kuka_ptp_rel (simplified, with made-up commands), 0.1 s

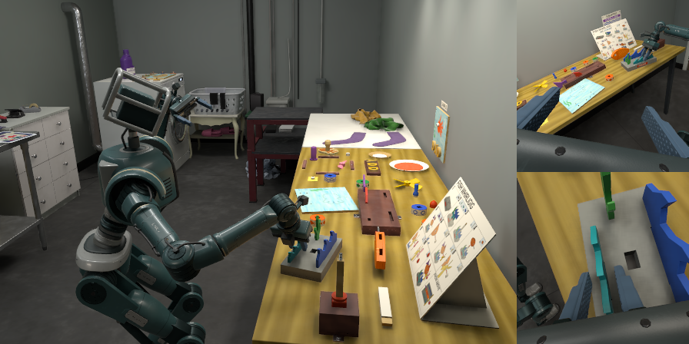R joints 56 60 -37 88 -86 84 -38, 534 -329 52, 30 48 -83, 85 -53 0, 32. L joints -19 70 91 126 -47 83 -28, 253 327 341, 69 -67 -27, -71 -55 -44, 110. Torso joints 246. Base. Camera 283 -1549 709, 10 94 -32, 99 -12 -3

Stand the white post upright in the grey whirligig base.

R: PTP_REL {A1 1.14, A2 -0.09, A3 0.17, A4 -0.23, A5 0.35, A6 1.08, A7 1.03}
